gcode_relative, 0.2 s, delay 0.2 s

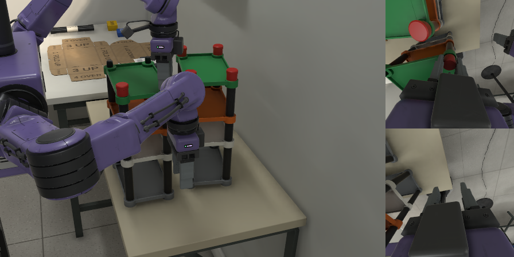R 398 -300 222, 0 0 -100, -5 -100 0, 52. L 421 -86 364, 2 -1 -100, -43 -90 0, 31. Base. Camera 137 -1114 821, 29 83 -49, 95 -32 1

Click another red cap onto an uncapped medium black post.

T2 G91 G1 X1.2 Y-0.1 Z9.3 A-0.3 B-0.2 C0.1 S0.0
